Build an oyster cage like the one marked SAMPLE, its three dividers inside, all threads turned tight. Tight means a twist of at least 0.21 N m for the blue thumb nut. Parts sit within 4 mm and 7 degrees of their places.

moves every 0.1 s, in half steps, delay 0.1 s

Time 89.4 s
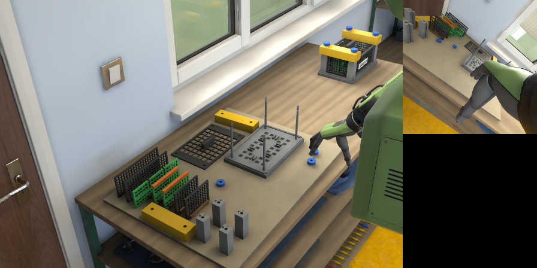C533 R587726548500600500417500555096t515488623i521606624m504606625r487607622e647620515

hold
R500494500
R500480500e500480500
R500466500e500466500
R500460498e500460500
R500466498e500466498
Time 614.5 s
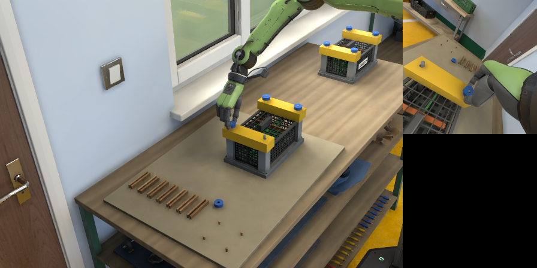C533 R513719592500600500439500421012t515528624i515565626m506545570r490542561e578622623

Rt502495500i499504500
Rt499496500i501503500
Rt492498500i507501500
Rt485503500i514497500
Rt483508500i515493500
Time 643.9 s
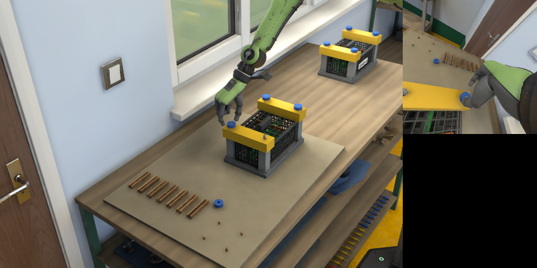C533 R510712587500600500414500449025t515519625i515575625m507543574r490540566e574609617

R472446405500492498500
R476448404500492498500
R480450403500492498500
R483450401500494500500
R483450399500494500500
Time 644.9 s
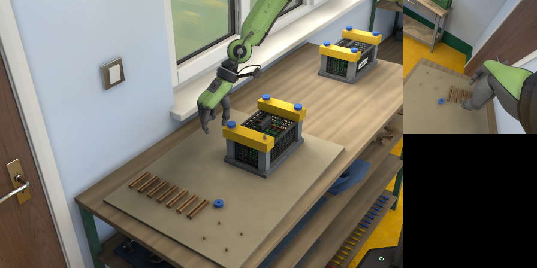C533 R500688538501600501420501440029t515516625i515577625m507543574r490540566e566590578

R499488477
R500494492
hold
hold
R502500500
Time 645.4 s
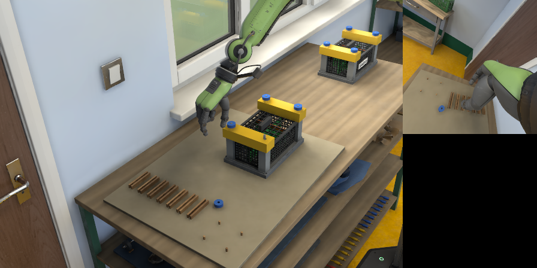C533 R500685534500600500420500439029t515516625i515577625m507543574r490540566e566590576

R504500499
hold
R502500499
R502500499500500500500
hold
hold
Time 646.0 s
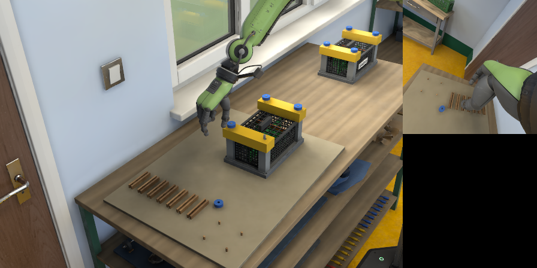C533 R500685534500600500421500439029t515516625i515577625m507543574r490540566e566589576

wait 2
R500506500e500508502
R500516500e500518502
R500528500e500530502
R500536500e500536502
R500544500e500542500
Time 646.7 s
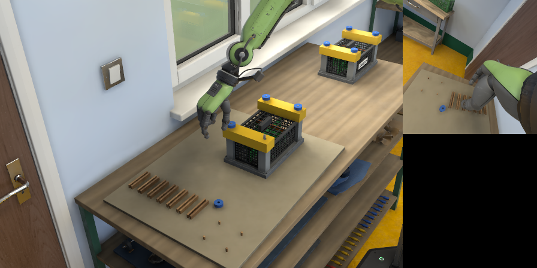C533 R500690534500600500421500439029t515516625i515577625m507543574r490540566e566595576

R500550500e499546498
R500554500e499550496
R500554500e499548496
R500548498e500546498
R499546498e500546498
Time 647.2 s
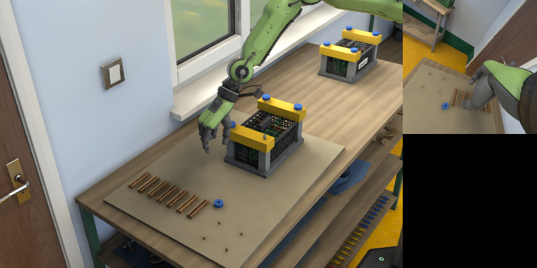C533 R500703534500600501420500440029t515516625i515577625m507543574r490540566e566607576

R498546500e500546500
R500546500e500546500
R500548500e500546500
R500550500e500546498
R500550500e500546498
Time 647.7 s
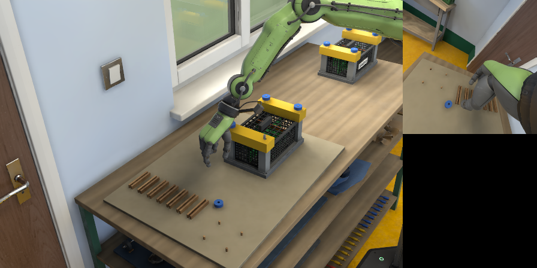C533 R500715534500600501420500440029t515516625i515577625m507543574r490540566e566620575

R500548498e500546500
R500546498e500546500
R500546500e500546500
R498546500e500546500
R498546500e500546500
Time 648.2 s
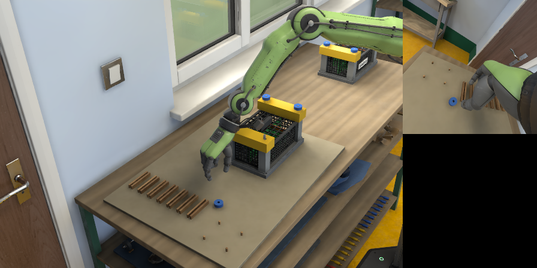C533 R500728534500600501420500440029t515516625i515577625m507543574r490540566e566632575

R500548500e500546500
R500546500e500546502
R500546500e500546500
R500548500e500546500
R500548500e500546500
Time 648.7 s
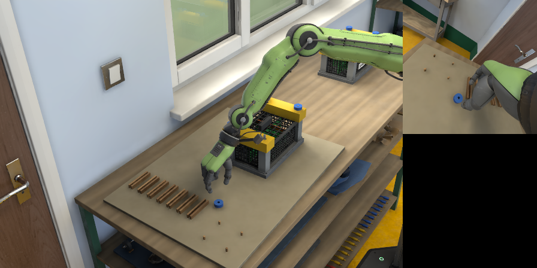C533 R500740534500600501420500440029t515516625i515577625m507543574r490540566e566645576

R500548500e500546500
R500546500e500546500
R500542500e501544502
R500534498e501540506
R500524500e501530504
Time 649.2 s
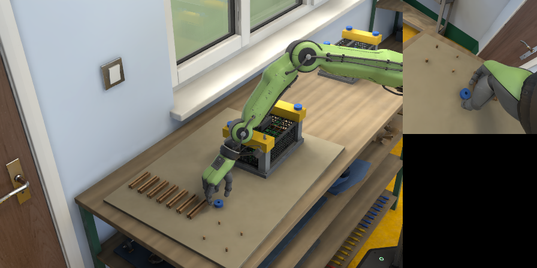C533 R500752534500600500421500439029t515516625i515577625m507543574r490540566e566657576

R500516500e500518502
hold
hold
hold
Rt500510500i500492500
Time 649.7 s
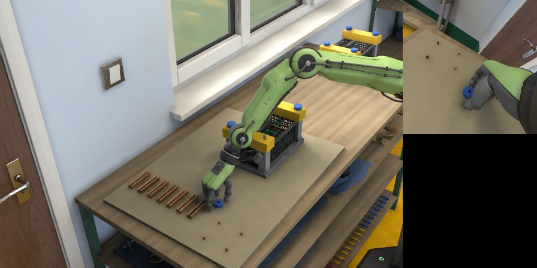C533 R500755534500600500421500439029t515516625i515577625m507543574r490540566e566659576

Rt500514500i500489500
Rt500513500i500489500
Rt500502499i500499500
Rt501505498i501495499m500500499r500500498
Rt501509497i501490497m500500497r500500497
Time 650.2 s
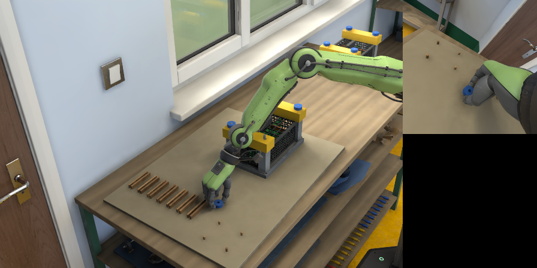C533 R500755534500600500421500439014t515527624i515569625m507543574r490540566e566659576

Rt501510497i501489497r500500497
Rm500500497r500500497
Rm500500497r500500497
Rm500500497r500500497
Rm500500497r500500497
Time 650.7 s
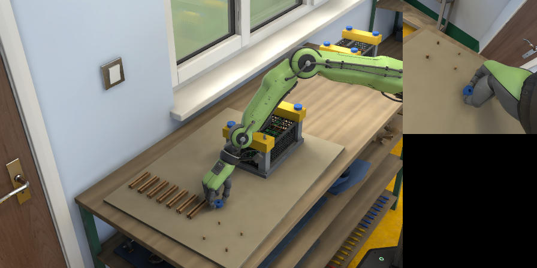C533 R500755534500600500421500439012t515529623i515567625m507544570r490540561e566659576

R502494500
R502482500t500509498m500500497r500501497e500482502
R502466500e500468502
R500452500m500500497e501456504
R500442498r500501499e501450506
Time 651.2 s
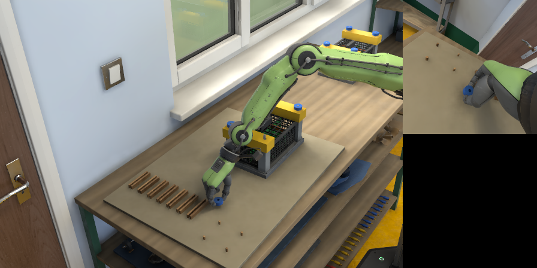C533 R500750534500600500421500439012t515528624i515567625m507544565r490541557e566653576

R502444499500500500500e501450506
R502452500m500501499r500501499e500454502
R502466500e499462498
hold
hold
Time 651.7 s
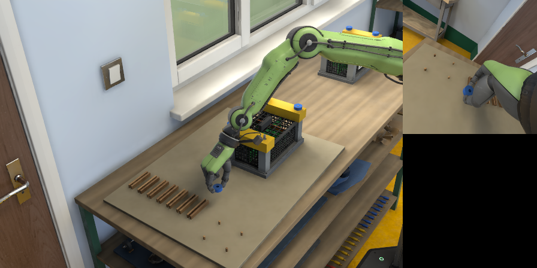C533 R500738534500600500421500439012t515528624i515567625m507545563r490543556e566642576

hold
hold
R500498500
R500494500500498500500
R502478499500490500500
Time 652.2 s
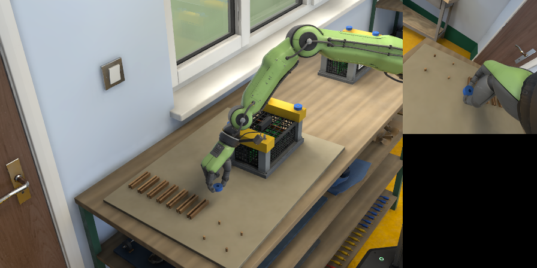C533 R500738534500600500421500439012t515528624i515567625m507545563r490543556e566642577

R505460497502478499500
R511434497502462499500
R515416497500452500500
R519414498500452500500
R518426500500456500500
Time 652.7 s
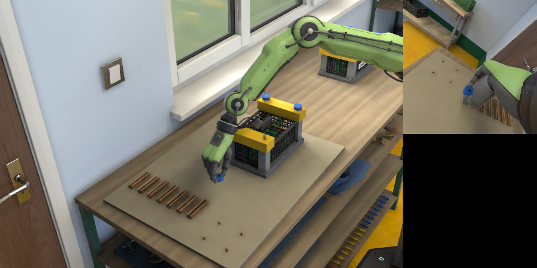C533 R503723533500600501442500419012t515528624i515567625m507545563r490543556e569636584

R516442500500464500500
R514458501498474500500
R508478502498486500500
hold
hold
